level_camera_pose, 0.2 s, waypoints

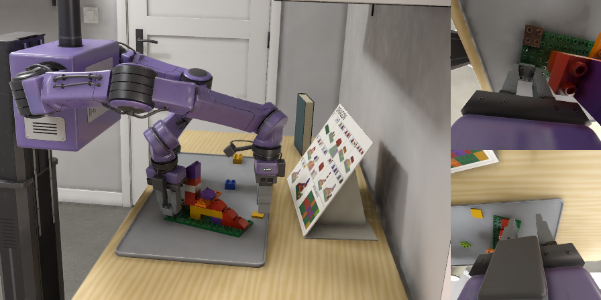R 110 543 1257, 0 100 0, 1 0 -100, 42. L -130 611 1382, 9 98 19, 90 0 -43, 31. Base. Camera 655, 1 31 95, 100 -3 0
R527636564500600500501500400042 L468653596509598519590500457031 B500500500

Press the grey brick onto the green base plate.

L468653596509598519590500457000
